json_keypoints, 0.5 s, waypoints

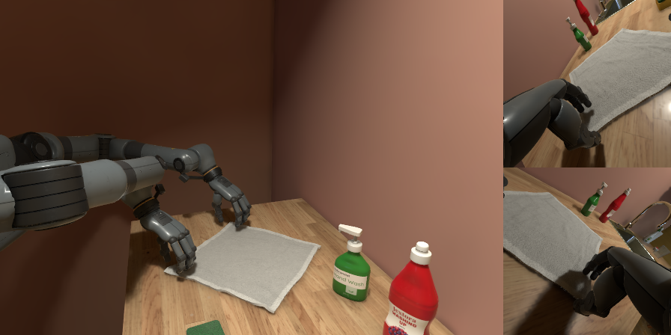R 468 134 943, 5 -4 -100, 88 -48 7, 50, tips 17 14 124, 27 80 125, 6 80 124, -16 81 121. L 585 345 944, 6 -3 -100, -88 48 -7, 50, tips 17 -14 123, 27 -80 125, 6 -80 124, -16 -80 121. Camera 666 -574 1427, -1 95 -32, 100 1 0
{"right": {"points": [461.6, 139.1, 1062.2, 437.7, 150.6, 940.1, 498.7, 117.4, 944.9], "thumb": [17.0, 13.8, 123.6], "index": [26.5, 80.0, 125.2], "middle": [5.6, 79.9, 124.2], "ring": [-15.6, 80.6, 121.1]}, "left": {"points": [577.1, 348.1, 1063.8, 554.3, 361.4, 941.6, 615.3, 328.0, 946.5], "thumb": [16.9, -13.5, 123.5], "index": [26.5, -79.7, 124.6], "middle": [5.6, -79.8, 124.5], "ring": [-15.6, -80.1, 121.1]}}

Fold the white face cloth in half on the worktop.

{"right": {"points": [462.2, 138.1, 1044.5, 438.0, 150.2, 922.5, 499.5, 117.6, 927.0], "thumb": [17.1, 13.7, 123.5], "index": [26.6, 79.8, 125.2], "ring": [-15.8, 80.6, 121.1]}, "left": {"points": [577.5, 348.4, 1046.0, 554.5, 361.5, 923.8, 615.9, 328.5, 928.7], "thumb": [16.4, -13.3, 123.2], "index": [27.0, -79.7, 124.2], "middle": [5.6, -80.2, 124.2], "ring": [-15.8, -80.3, 121.1]}}
